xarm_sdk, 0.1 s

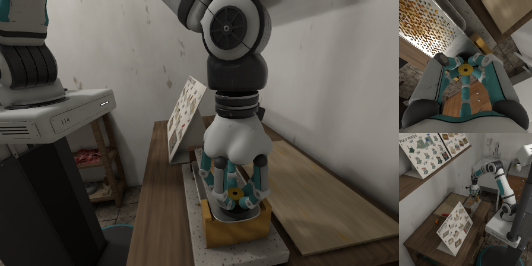R 591 -215 133, 1 0 -100, 8 -100 0, 25, tips 0 -21 146, 21 -6 147, 13 17 146, -11 17 146, -20 -6 146. Base. Camera 560 -467 361, -9 91 -40, 100 8 -6
arm.set_servo_cartesian([590.8, -214.5, 133.2, -179.9, -0.5, 4.5])
arm.set_gripper_position(137)
arm.move_thumb(0.0, -20.9, 146.2)
arm.move_index(20.8, -6.3, 146.5)
arm.move_middle(12.5, 16.7, 146.0)
arm.move_ring(-10.9, 17.2, 146.4)
arm.move_little(-20.0, -5.9, 145.7)
base.move(0.0, 0.0, 0.0)

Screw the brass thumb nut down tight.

arm.set_servo_cartesian([590.7, -214.3, 134.3, -179.3, -0.1, -21.5])
arm.set_gripper_position(56)
arm.move_thumb(0.0, -8.8, 140.2)
arm.move_index(2.8, -0.3, 136.5)
arm.move_middle(3.0, 1.9, 136.1)
arm.move_ring(-2.9, -0.8, 136.4)
arm.move_little(-4.0, -1.9, 137.6)
